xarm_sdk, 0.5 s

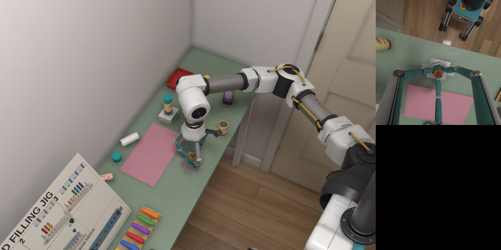R 550 -94 44, 0 1 -100, 14 99 1, 37, tips 0 -25 199, 22 12 199, -21 12 199. Base. Camera 164 471 1161, 35 -48 -81, -81 -59 0
arm.set_servo_cartesian([550.3, -93.7, 44.4, 179.7, -0.1, 172.2])
arm.set_gripper_position(179)
arm.move_thumb(0.0, -25.0, 199.4)
arm.move_index(21.6, 12.4, 199.1)
arm.move_middle(-21.1, 12.5, 199.2)
base.move(0.0, 0.0, 0.0)

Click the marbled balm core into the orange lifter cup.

arm.set_servo_cartesian([588.2, -47.7, 106.5, 179.1, 5.7, 205.3])
arm.set_gripper_position(185)
arm.move_thumb(0.0, -25.1, 199.3)
arm.move_index(22.0, 12.7, 199.0)
arm.move_middle(-21.5, 12.6, 199.2)
